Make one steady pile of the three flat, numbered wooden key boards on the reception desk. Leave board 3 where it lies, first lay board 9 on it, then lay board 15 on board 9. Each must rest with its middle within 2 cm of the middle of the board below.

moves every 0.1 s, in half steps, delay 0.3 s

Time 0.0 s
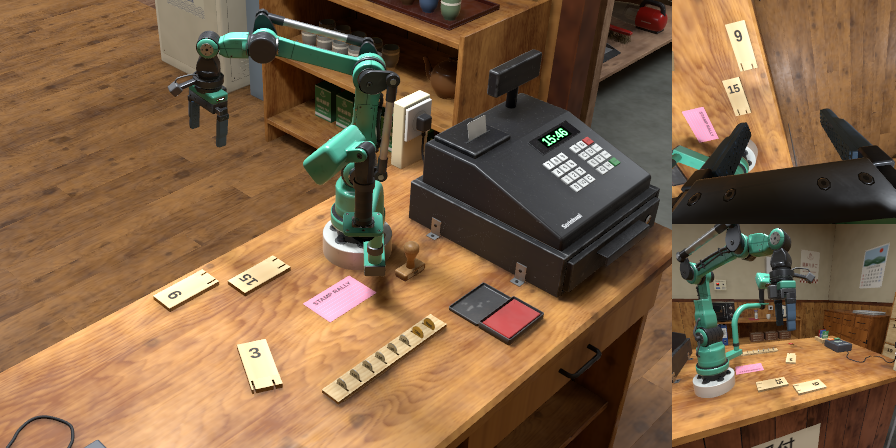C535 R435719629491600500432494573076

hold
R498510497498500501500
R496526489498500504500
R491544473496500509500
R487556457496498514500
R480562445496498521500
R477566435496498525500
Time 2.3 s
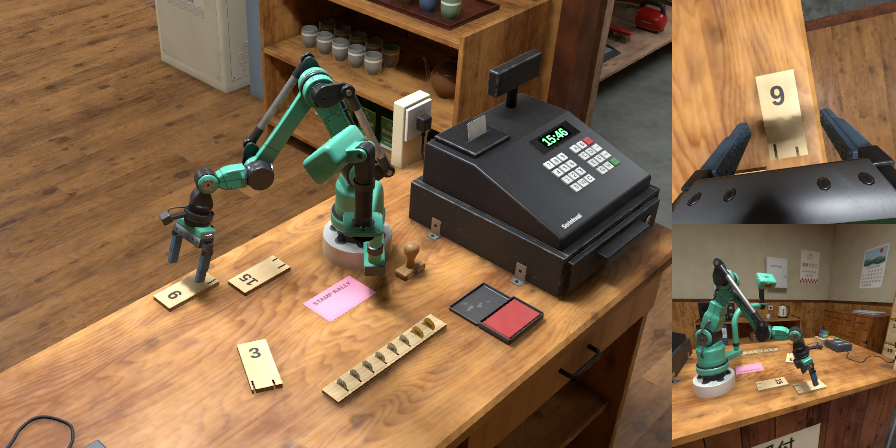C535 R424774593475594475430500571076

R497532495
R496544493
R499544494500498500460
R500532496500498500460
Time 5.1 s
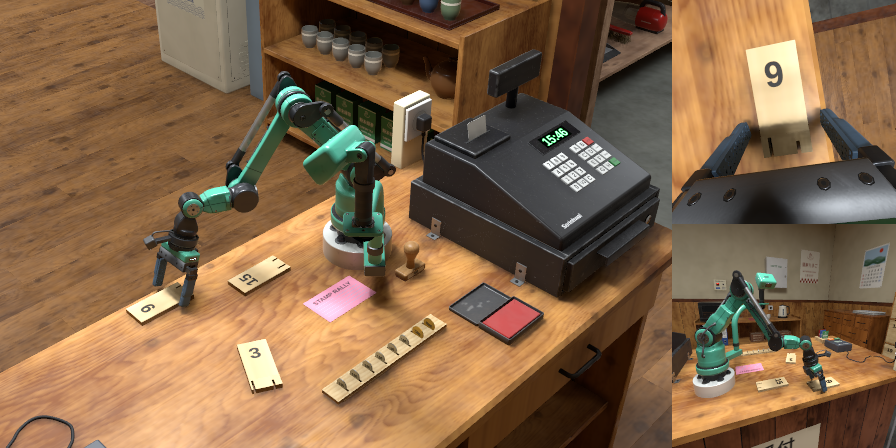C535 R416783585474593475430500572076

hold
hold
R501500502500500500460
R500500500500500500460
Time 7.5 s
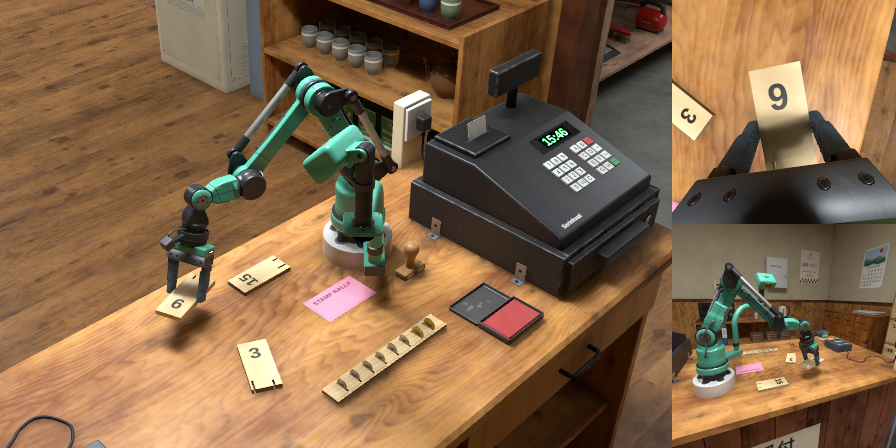C535 R430769566486593467407499536053

R594518423500444500500
R582524434499452498500
R556528454499464498500
R532530472500474500500
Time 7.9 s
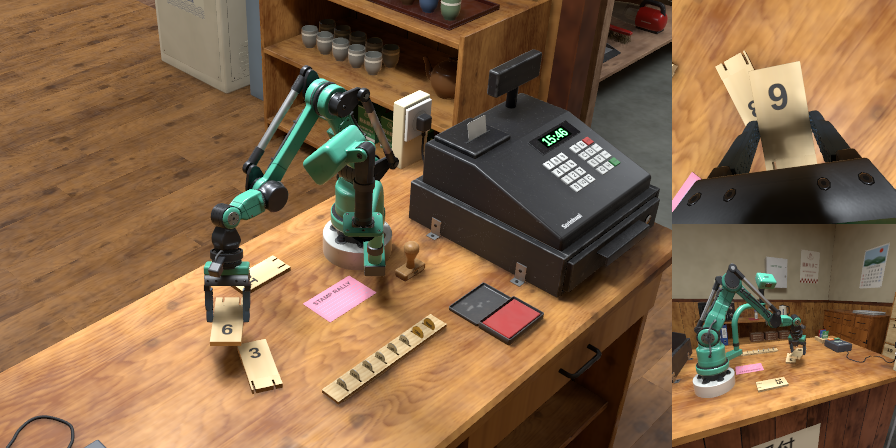C535 R452769549502593464400499493053

R514520488500486500500
hold
hold
hold
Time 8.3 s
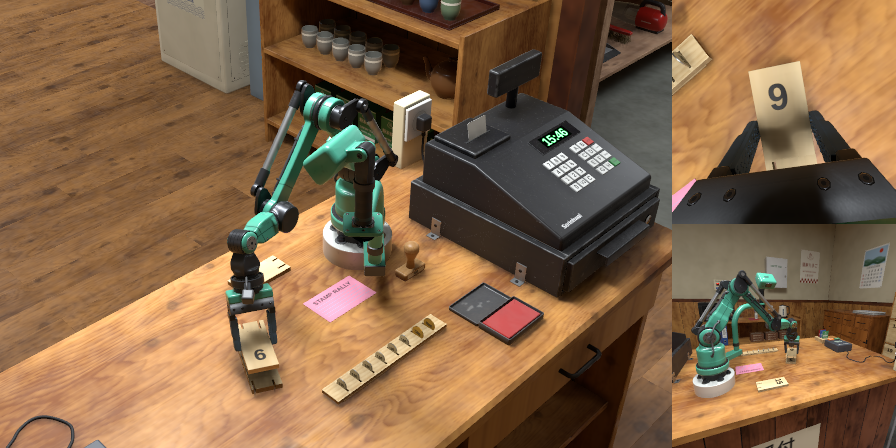C535 R462775540511593466405500469053

hold
R501516497
R501532495
R501532495
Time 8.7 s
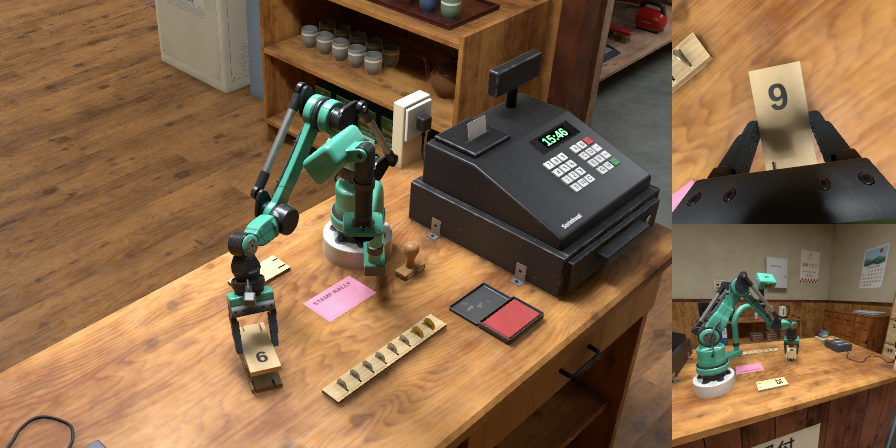C535 R463776540511593466405500469053

R501522497500500500523
R502512499
hold
hold
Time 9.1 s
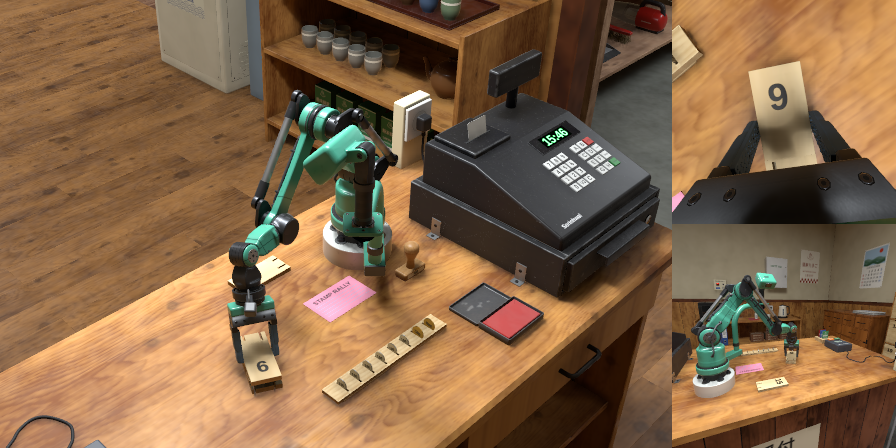C535 R463781539511593465405500469053

hold
hold
hold
hold
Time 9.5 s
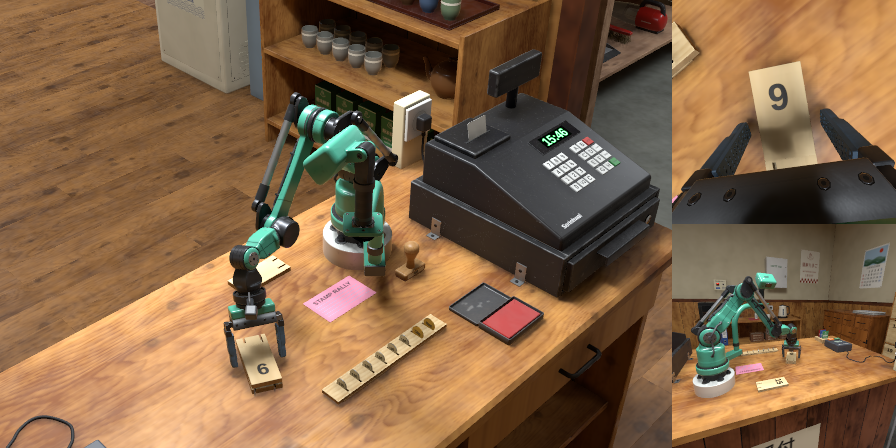C535 R463782539511593465405500469076

R498478501501496502500
R499458505503486505500
R496448525504466519500
R493450548503446533500
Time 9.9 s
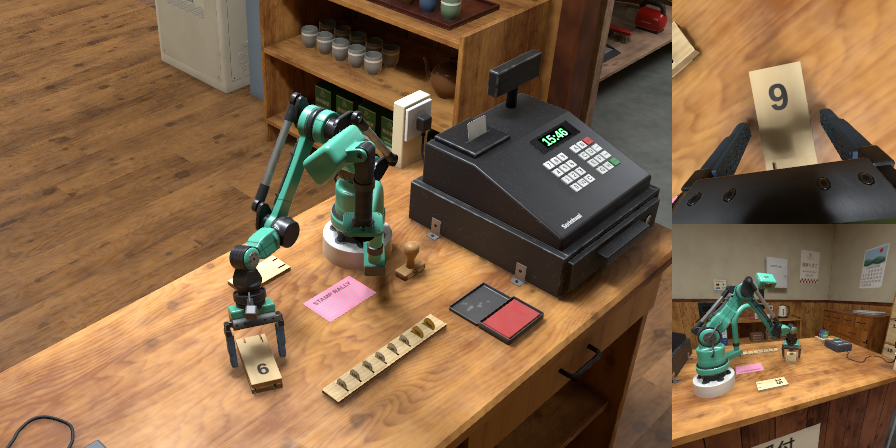C535 R463782539511593465405500468076

R486458568504436546500
R483470579504432555500
R484480588510430557500
R485486590516428551500
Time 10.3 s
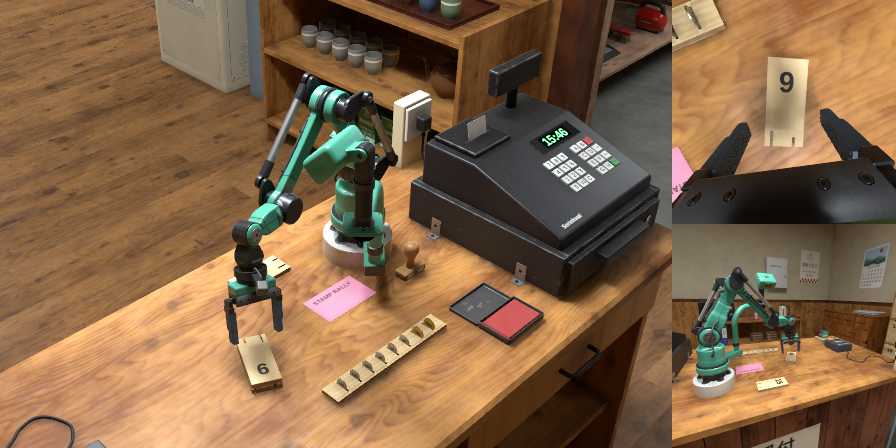C535 R462771546504595470419486443076

R487492593524426534500
R490498596535422517500
R495504595539422496500
R498508593544424480500
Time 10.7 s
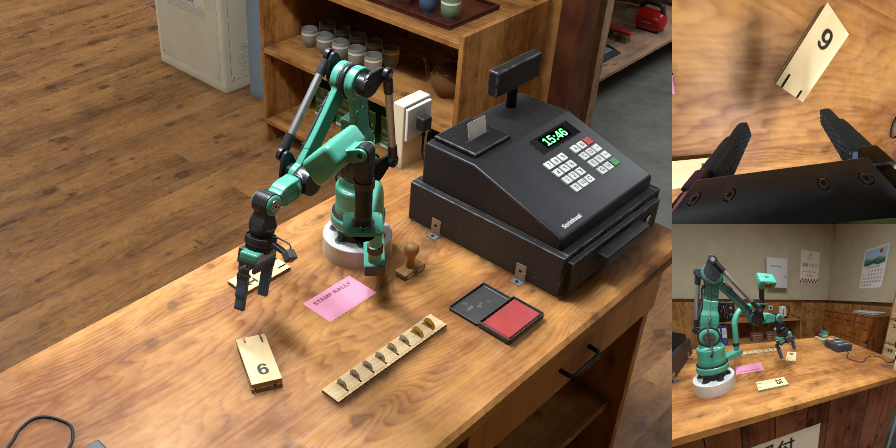C535 R458767564482595474467469411076

R501510587540428465500
R501512582536430458500
R500516581531432457500
R499520570523440464500
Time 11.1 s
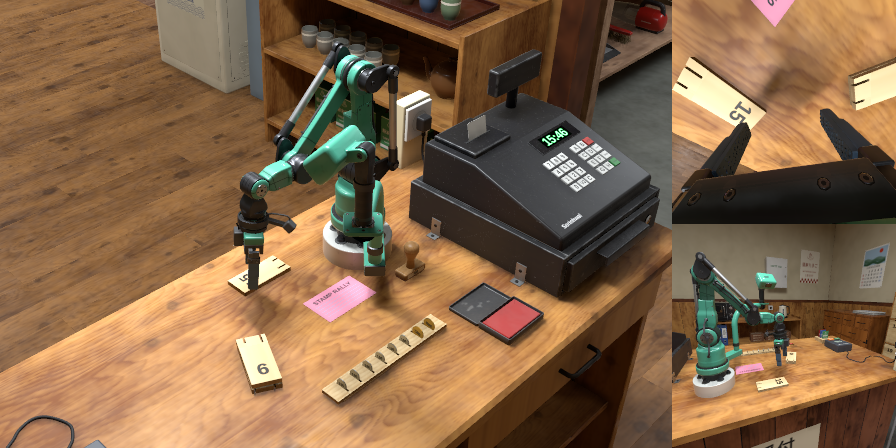C535 R457768584496600495520496402076

R499524551515452473500
R499524531506464483500
R499516514502480492500
hold
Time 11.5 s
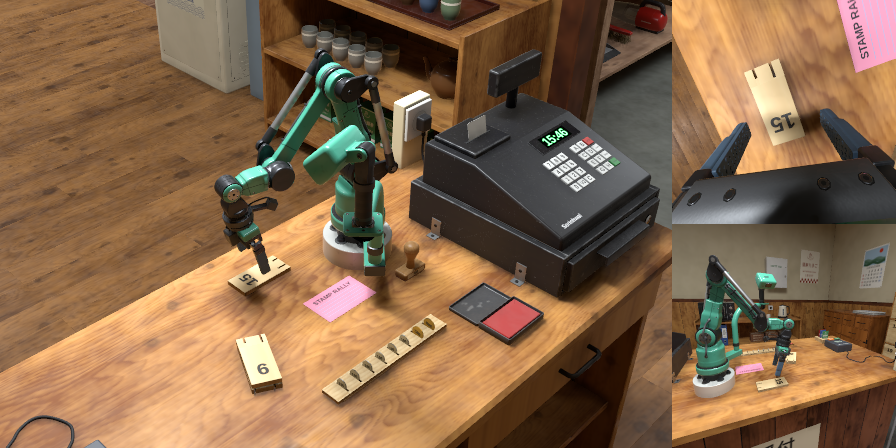C535 R457771600521596518561502421076

hold
R499500498
R499504498
R503520501
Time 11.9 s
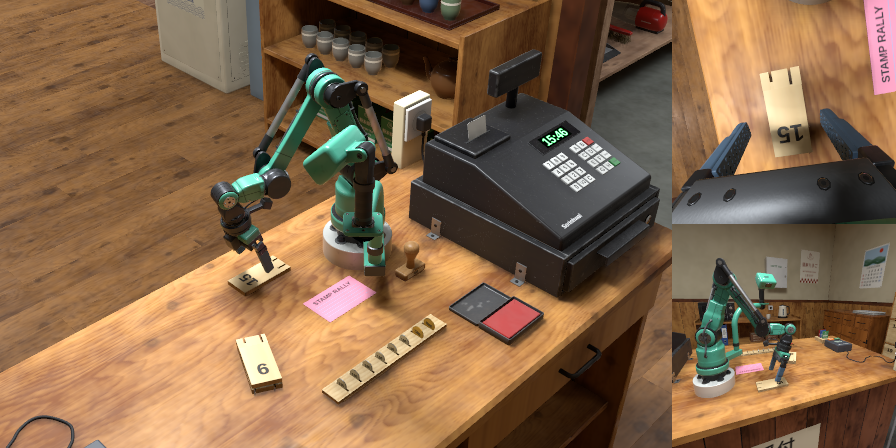C535 R457774603523594523570500429076

R506538503
R506544503
R506538503500500500460
R505526501500500500460
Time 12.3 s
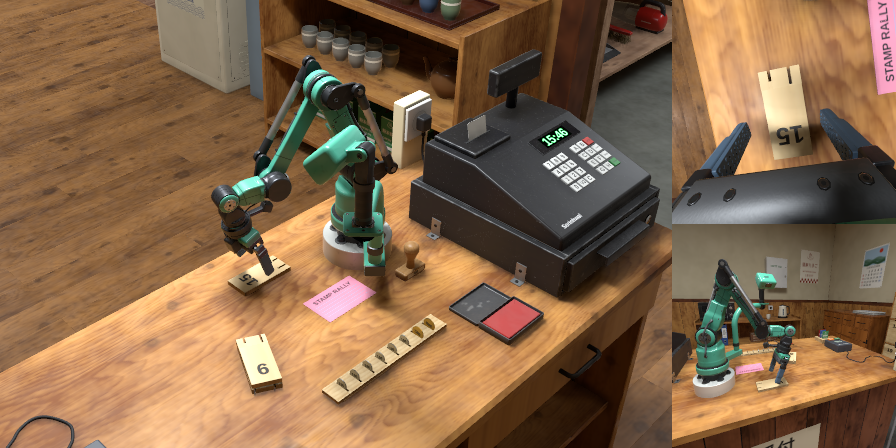C535 R457777603523595523570500429076

R503512501500500500460
R500504500
R500502500500500500460
R500500500500500500490
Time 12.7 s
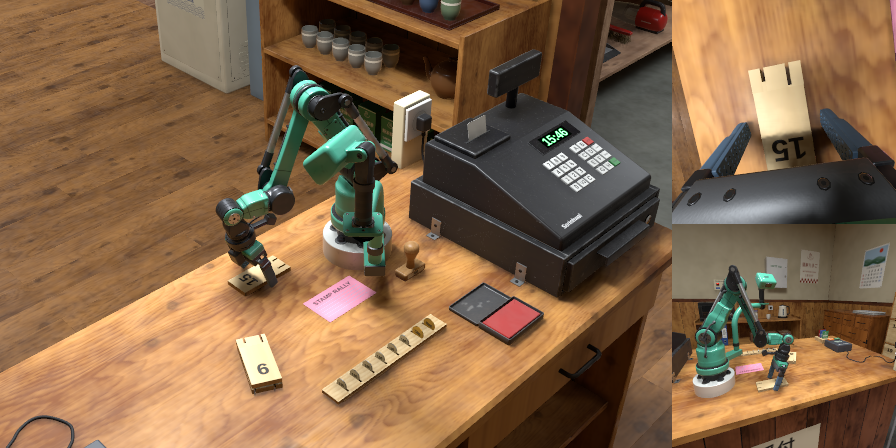C535 R459784603523595523570500429076

R500500500500500500490
R500500500500500500490
hold
hold
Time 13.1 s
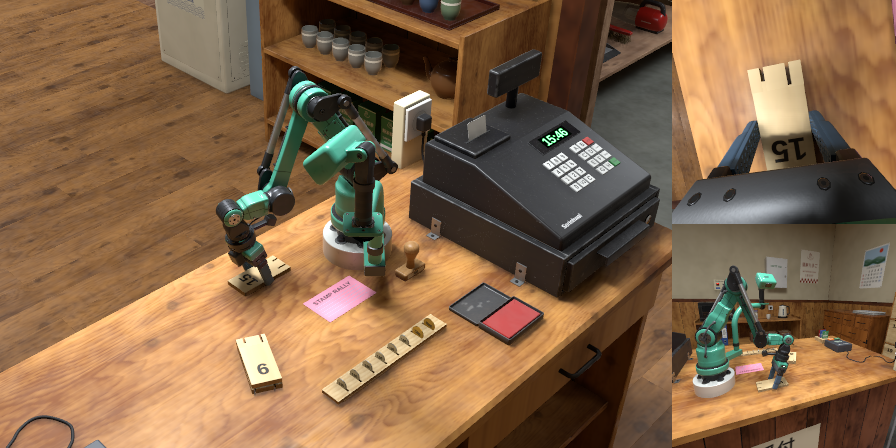C535 R459784603523595523570500429053

hold
hold
R500480500500506500500
R501458495500516500500
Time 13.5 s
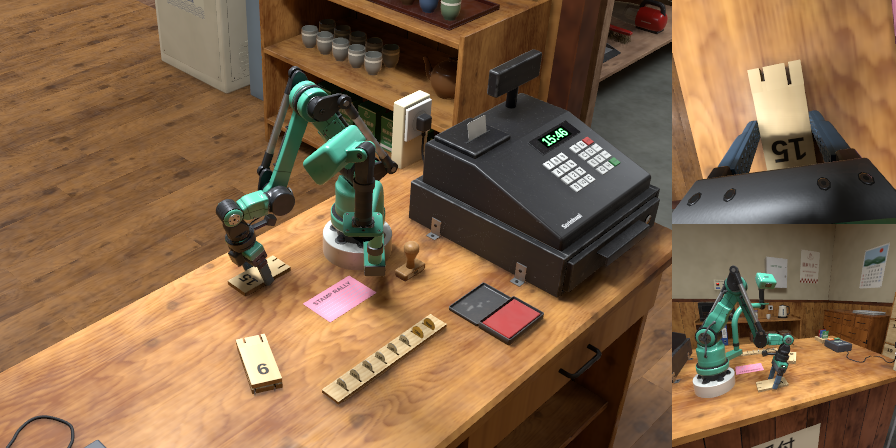C535 R459784603523595523570500429053

R503442473500540500500
R507440448500564500500
R509448423500580500500
R508460405500588500500
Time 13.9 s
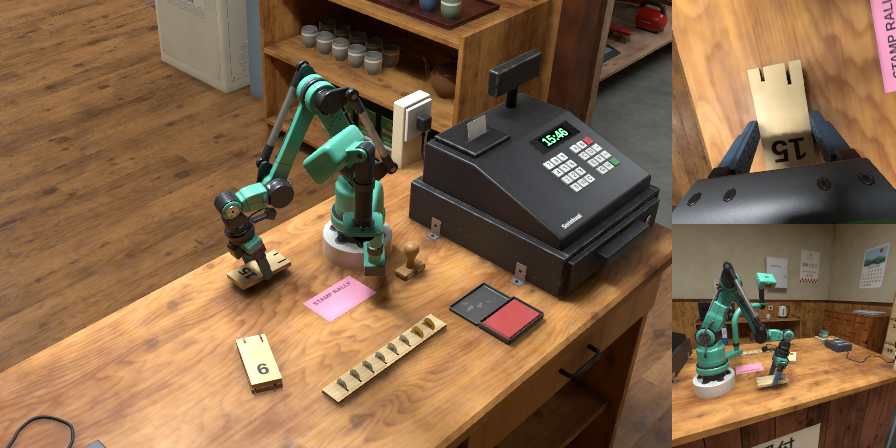C535 R459778602525595521564500423053

R508474394500590500500
R509482391500592500500
R508490389498592501500
R505496389497592499500
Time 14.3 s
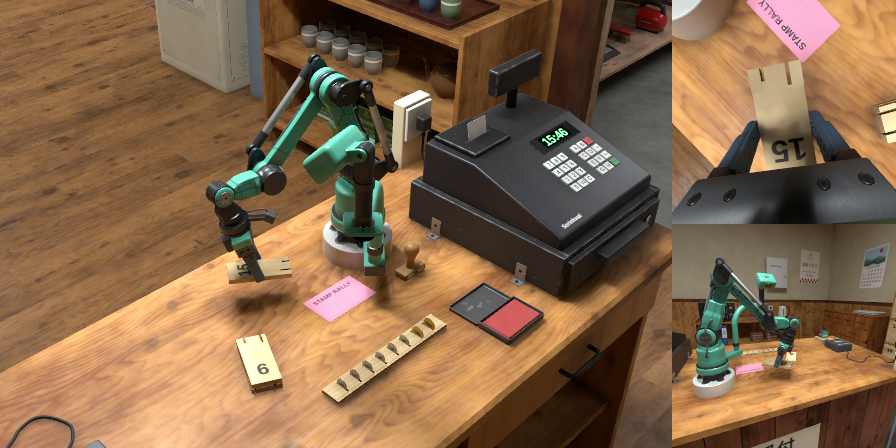C535 R460768585532595504512501401053

R503504390497592499500
R503510390500592500500
R503516401500584500500
R501522414498576501500
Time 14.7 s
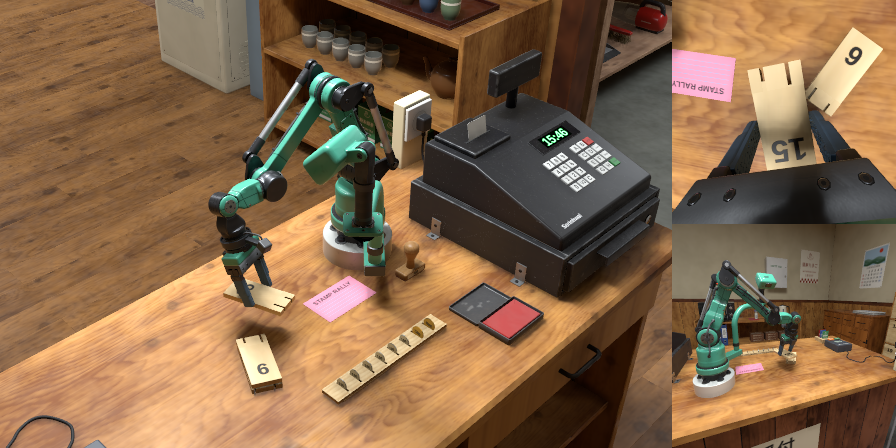C535 R462766562528595483448500414053

R498528441498558501500
R499528466498540501500
R499518487500520500500
R500506496
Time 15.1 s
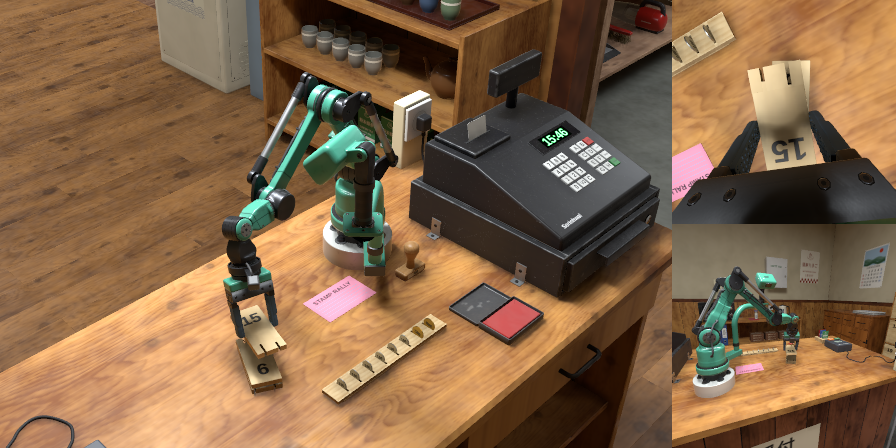C535 R463770543514594471410500456053

hold
R500500500500500500500
R500502500
R501516497
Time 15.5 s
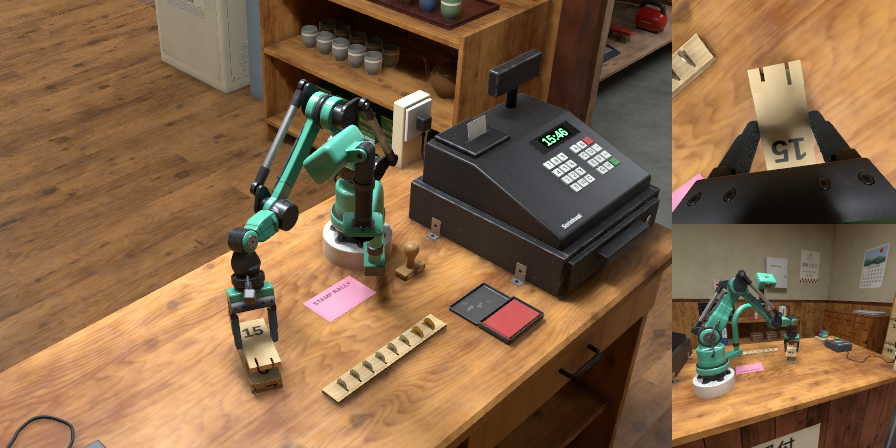C535 R463773540511594469405500468053

R501530495
R502532496
R501524497500500500523
hold
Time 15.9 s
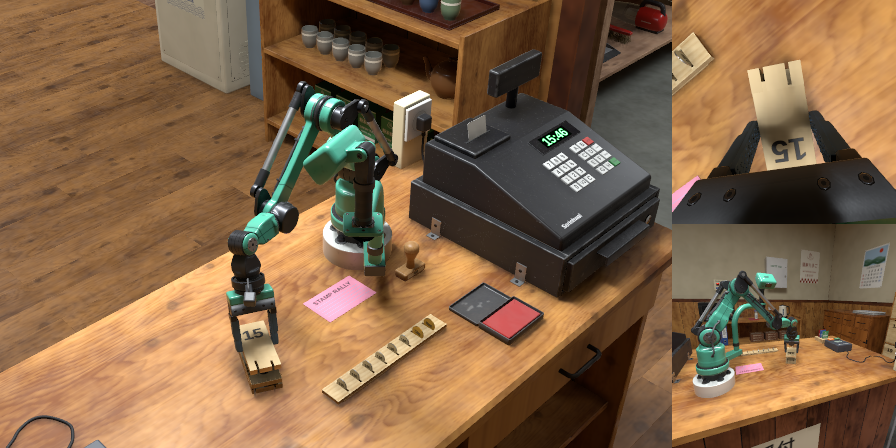C535 R463775540511594469405500469053

hold
R500500500
hold
hold
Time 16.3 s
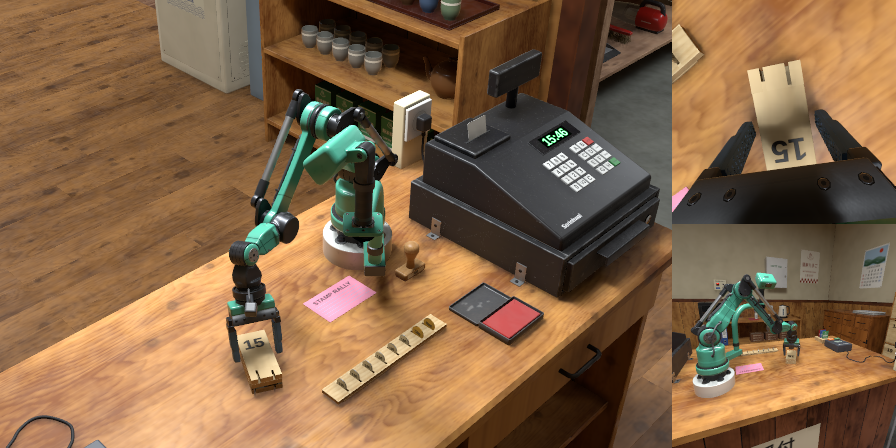C535 R463779539511594469405500469075

R500480500
R501460502
R505438509
R509424516
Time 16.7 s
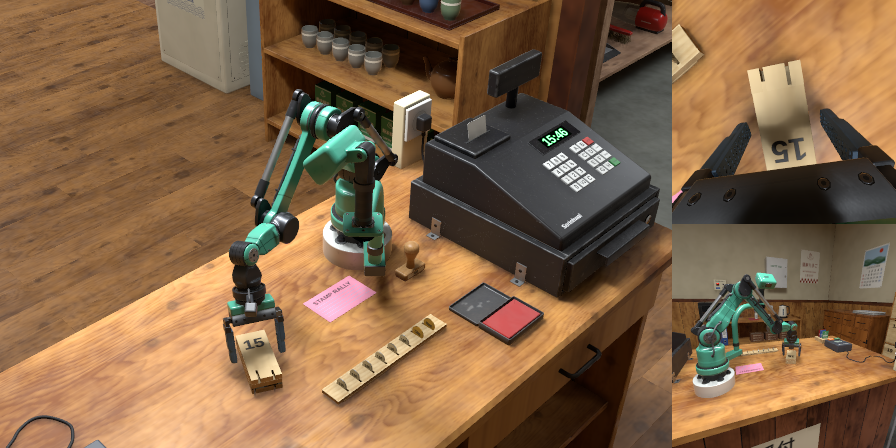C535 R463779539511594469405500469076

R516422528
R520432535
R517450534
R513468527
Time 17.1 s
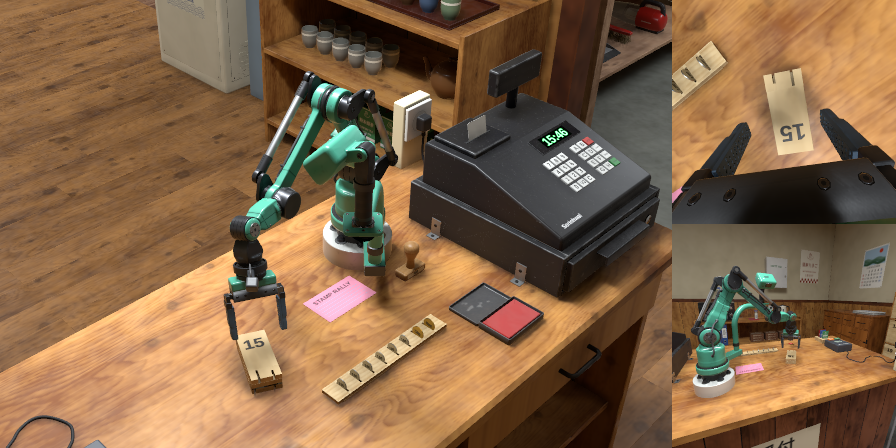C535 R464765542510594469405500469076

R508484514
hold
hold
hold
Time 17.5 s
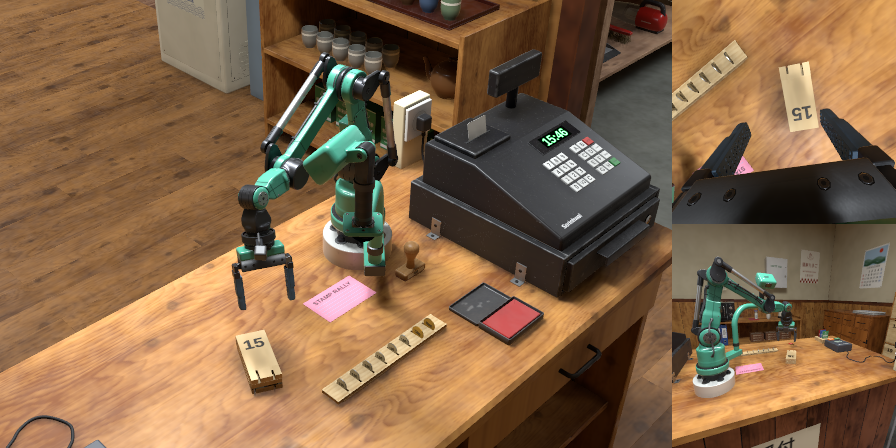C535 R467756548510594469405500469076

hold
hold
hold
hold
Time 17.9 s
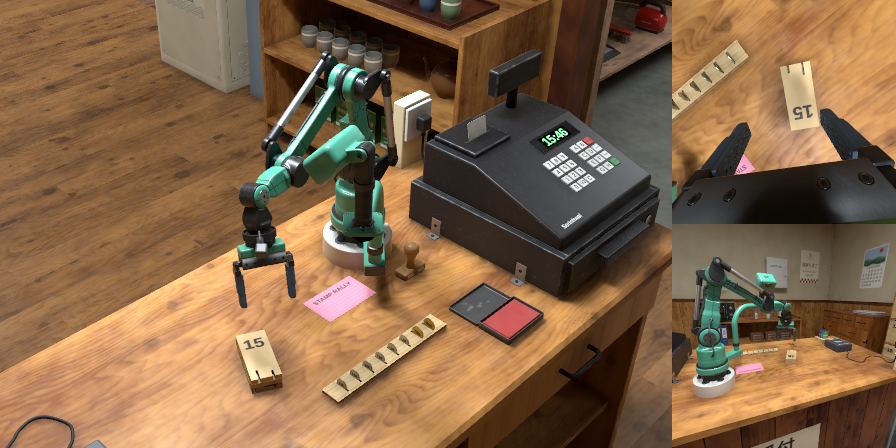C535 R468755548511594469405500469076

hold
hold
hold
hold
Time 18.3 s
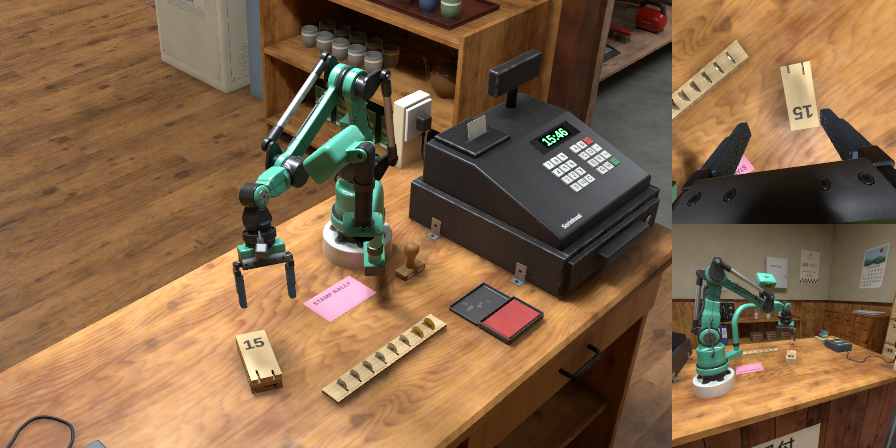C535 R468755548511594469405500469076

hold
hold
hold
hold
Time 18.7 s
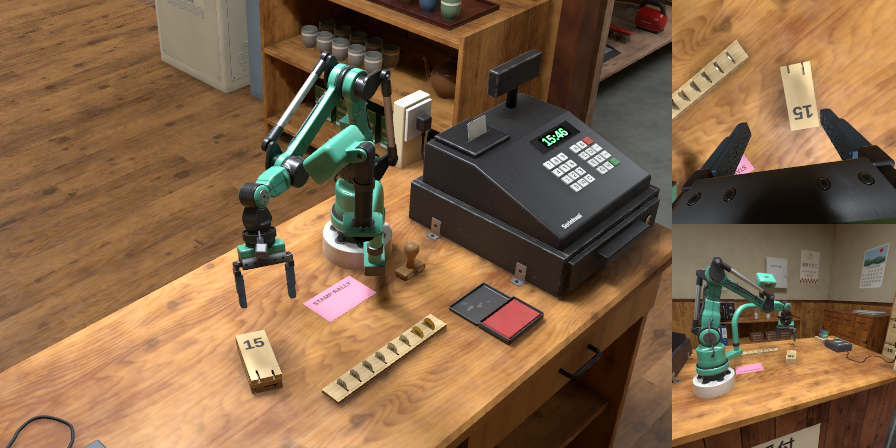C535 R468755548511594469405500469076

hold
hold
hold
hold
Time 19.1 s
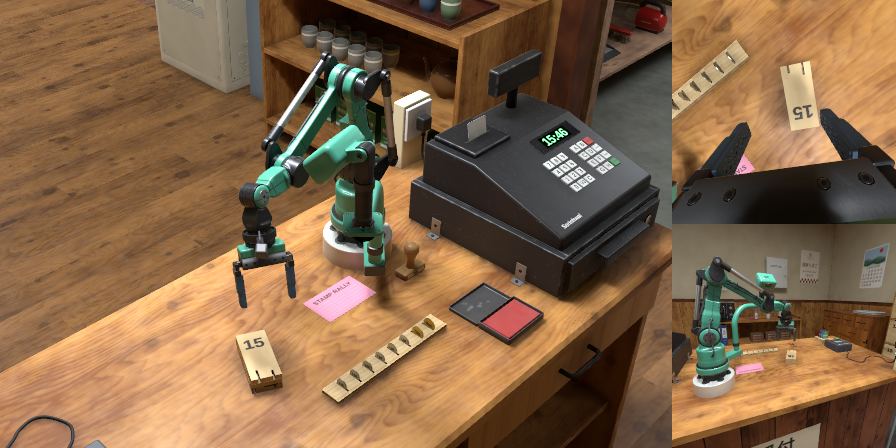C535 R468755548511594469405500469076

done
